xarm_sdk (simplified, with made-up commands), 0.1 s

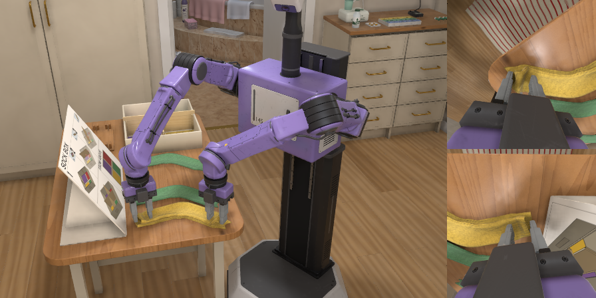R 603 -120 25, 0 0 -100, 93 -37 0, 36. L 449 53 26, -1 0 -100, 25 -97 0, 36. Base. Camera 1264 917 917, -61 -62 -48, -71 71 -1
right.set_servo_cartesian([603.1, -119.6, 25.1, -179.8, 0.3, 68.4])
right.set_gripper_position(323)
left.set_servo_cartesian([449.4, 53.0, 25.8, -179.8, 0.3, 14.2])
left.set_gripper_position(329)
base.move(0.0, 0.0, 0.0)

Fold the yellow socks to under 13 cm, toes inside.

right.set_servo_cartesian([613.0, -124.1, 33.9, -179.9, 0.2, 68.4])
left.set_servo_cartesian([446.3, 65.1, 34.6, -179.8, 0.3, 14.2])
